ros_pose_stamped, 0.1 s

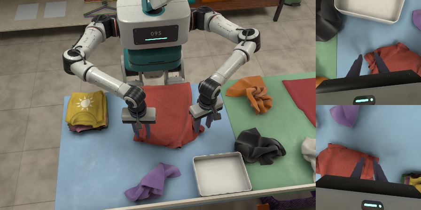R 541 -105 40, 0 6 -100, -18 -98 -6, 35. L 540 151 43, 0 1 -100, 33 -94 -1, 46. Base. Camera 1194 -113 1115, -60 7 -80, 12 99 -1
right_pose: {position: {x: 0.5414, y: -0.1054, z: 0.0405}, orientation: {x: -0.995, y: 0.091, z: 0.001, w: 0.032}}
right_gripper: {position: 0.0351}
left_pose: {position: {x: 0.5396, y: 0.1515, z: 0.0427}, orientation: {x: -0.986, y: -0.168, z: 0.000, w: 0.005}}
left_gripper: {position: 0.0456}
base: {forward: 0.0000, left: 0.0000, turn_left: 0.000}

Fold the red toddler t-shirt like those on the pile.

right_pose: {position: {x: 0.5413, y: -0.1060, z: 0.0293}, orientation: {x: -0.996, y: 0.088, z: -0.002, w: 0.035}}
left_pose: {position: {x: 0.5393, y: 0.1521, z: 0.0271}, orientation: {x: -0.985, y: -0.173, z: 0.000, w: 0.004}}
